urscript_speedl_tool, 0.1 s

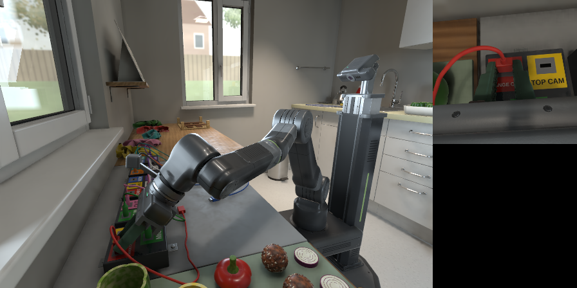R -192 290 361, -66 72 -20, -28 1 96, 19. Base. Camera 1103, 0 25 97, 100 2 0

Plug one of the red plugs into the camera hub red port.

speedl(in_tool([0.000, 0.000, 0.000, 0.00, 0.00, 0.00]), a=5)
rq_move(186)
set_base([0.000, 0.000, 0.00])
